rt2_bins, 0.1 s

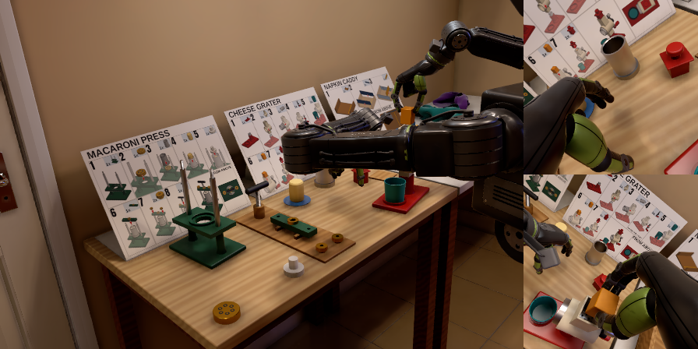R 516 -70 270, -6 14 -99, 89 45 1, 26, tips 15 24 124, 23 66 125, 6 66 125, -10 42 56, -22 42 51. L 561 104 86, 4 -14 -99, -98 -20 -1, 79, tips 15 0 124, 23 -94 125, 6 -93 126, -10 -40 66, -22 -39 59. Base. Camera -496 843 611, 85 -38 -36, -43 -90 -8

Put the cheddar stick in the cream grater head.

0 127 128 126 127 129 128 224 128 128 128 128 128 128 128 128 128 128 128 128 128 128 128 128 128 128 128 128 128 45 128 128 128 128 128 128 128 128 128 128 128 128 128 128 128 128 128 128
